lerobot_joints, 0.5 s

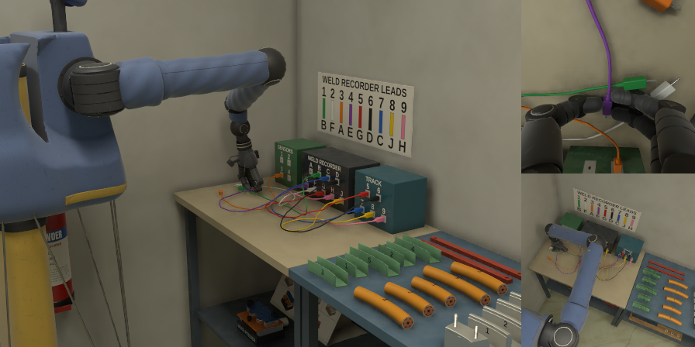R joints 94 0 -116 82 -65 -4 89, 810 165 6, 20 -3 -98, 11 99 -1, 12, tips 0 -19 159, 15 13 160, -15 16 160. Torso joints 767. Base. Camera -503 -1916 739, 52 81 -26, 84 -55 -2
{"j1.pos": 93.9, "j2.pos": 0.0, "j3.pos": -115.6, "j4.pos": 81.9, "j5.pos": -65.3, "j6.pos": -4.5, "j7.pos": 89.0, "grip.pos": 8, "thumb_x.pos": 0.0, "thumb_y.pos": -19.5, "thumb_z.pos": 158.7, "index_x.pos": 15.2, "index_y.pos": 13.2, "index_z.pos": 160.0, "middle_x.pos": -15.2, "middle_y.pos": 16.1, "middle_z.pos": 159.8, "t1.pos": 766.7, "forward.pos": 0.0, "left.pos": 0.0, "turn_left.pos": 0.0}

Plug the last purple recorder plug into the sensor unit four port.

{"j1.pos": 93.9, "j2.pos": 0.0, "j3.pos": -115.6, "j4.pos": 81.9, "j5.pos": -65.3, "j6.pos": -4.6, "j7.pos": 89.0, "grip.pos": 0, "thumb_x.pos": 0.0, "thumb_y.pos": -9.6, "thumb_z.pos": 153.7, "index_x.pos": 15.2, "index_y.pos": 4.1, "index_z.pos": 156.8, "middle_x.pos": -15.2, "middle_y.pos": 9.8, "middle_z.pos": 156.6, "t1.pos": 766.8, "forward.pos": 0.0, "left.pos": 0.0, "turn_left.pos": 0.0}
